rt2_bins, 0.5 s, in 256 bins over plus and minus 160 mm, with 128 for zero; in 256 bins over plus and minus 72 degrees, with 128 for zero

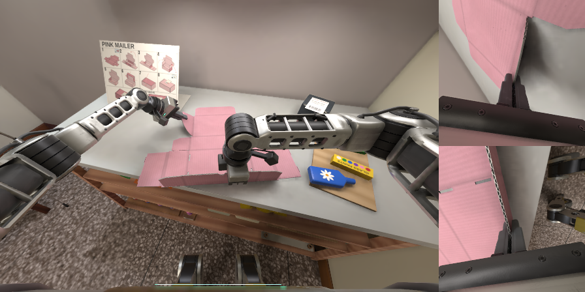R 349 -42 50, 9 1 -100, -99 -8 -9, 3. L 656 161 43, 41 -58 -70, -5 75 -66, 2. Base. Head 0 49. Camera 118 0 459, 66 0 -75, 0 -100 0

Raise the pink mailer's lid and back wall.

0 127 128 130 127 128 128 219 128 128 128 128 128 128 255 128 128 128 128 128
